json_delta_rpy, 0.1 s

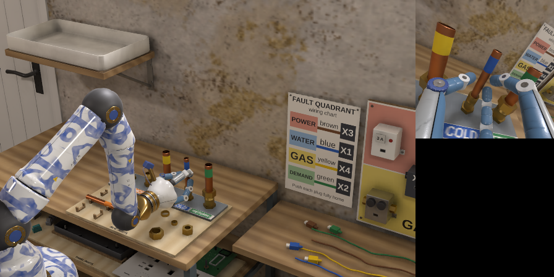R 623 -79 94, 100 -5 -1, -5 -100 -8, 22, tips 0 -25 146, 15 9 144, -9 10 145. Base. Camera -629 -1033 994, 74 51 -44, 56 -83 -2

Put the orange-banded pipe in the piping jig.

{"arm": {"position": {"x": -7.5, "y": 1.6, "z": -0.1}, "rotation": {"roll": 1.7, "pitch": 3.2, "yaw": -0.5}, "grip": 0.24, "index": {"index_x": 2.8, "index_y": 1.1, "index_z": 1.1}, "middle": {"middle_x": -1.2, "middle_y": 0.4, "middle_z": 0.5}}}
